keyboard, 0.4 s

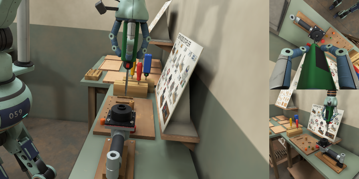R -7 120 571, -1 100 -1, -4 1 100, 37, tips 0 -23 145, 24 15 145, -27 11 146. Base. Camera 466, 3 37 93, 100 -8 0

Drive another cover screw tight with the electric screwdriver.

> d20 f57 s23 i1 e6 x15 index -1 -1 0
